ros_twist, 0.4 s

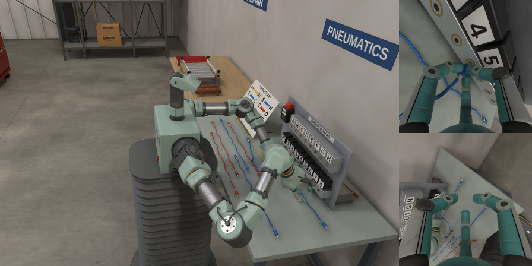R 450 -428 331, 62 0 -79, -79 0 -62, 31, tips 0 -24 147, 20 12 146, -20 12 146. L 692 -29 92, 80 1 -59, 59 1 80, 9, tips 0 10 142, 13 -6 144, -13 -6 144. Base. Camera -142 -1183 1112, 19 83 -52, 98 -20 4

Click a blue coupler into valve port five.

right_twist: {linear: {x: 0.000, y: 0.000, z: 0.000}, angular: {x: 0.00, y: 0.00, z: 0.00}}
right_gripper: {position: 0.031}
right_thumb: {thumb_x: 0.000, thumb_y: 0.000, thumb_z: 0.000}
right_index: {index_x: 0.000, index_y: 0.000, index_z: 0.000}
right_middle: {middle_x: 0.000, middle_y: 0.000, middle_z: 0.000}
left_twist: {linear: {x: 0.010, y: 0.000, z: 0.000}, angular: {x: 0.00, y: 0.00, z: 0.00}}
left_gripper: {position: 0.000}
left_thumb: {thumb_x: 0.000, thumb_y: -0.013, thumb_z: -0.007}
left_index: {index_x: -0.017, index_y: 0.007, index_z: -0.015}
left_middle: {middle_x: 0.016, middle_y: 0.009, middle_z: -0.013}
cmd_vel: {linear: {x: 0.000, y: 0.000}, angular: {z: 0.000}}
